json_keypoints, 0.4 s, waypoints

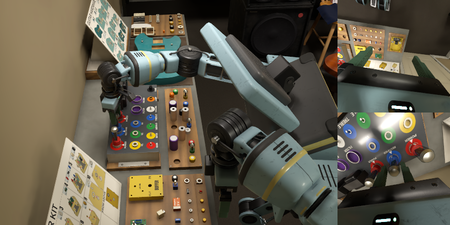R 677 -203 130, 1 0 -100, 18 98 0, 38. L 316 295 360, 0 0 -100, 0 100 0, 110. Base. Camera 404 811 1081, 5 -74 -67, -100 -5 -2
{"right": {"points": [676.7, -202.9, 249.6, 672.2, -231.1, 129.5, 682.5, -174.4, 129.7]}, "left": {"points": [315.6, 295.4, 480.4, 315.6, 360.4, 360.4, 315.7, 230.4, 360.4]}, "base": [0.0, 0.0, 0.000]}

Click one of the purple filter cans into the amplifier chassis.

{"right": {"points": [661.7, -199.9, 298.5, 655.4, -232.1, 178.5, 667.7, -167.6, 178.5]}, "left": {"points": [315.2, 295.5, 480.3, 315.2, 360.4, 360.3, 315.3, 230.4, 360.4]}, "base": [0.2, -0.1, 0.000]}
